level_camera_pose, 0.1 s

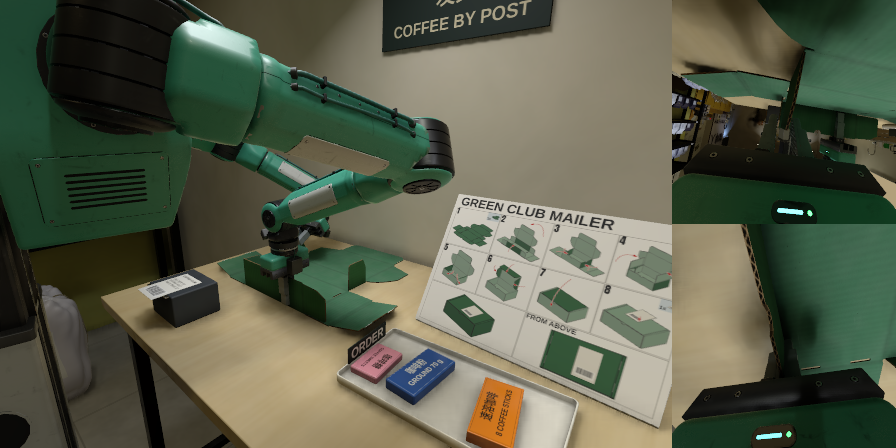R -123 416 812, 1 100 0, 69 -1 73, 3. L -140 365 1055, -58 51 -64, 74 0 -67, 20. Base. Camera 436, 0 27 96, 100 1 0
R469604453501600500569499573003 L465591514442551436574500433020 B500500500

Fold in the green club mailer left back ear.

R469606453500600499569500573000 L466597514442551437574500432000
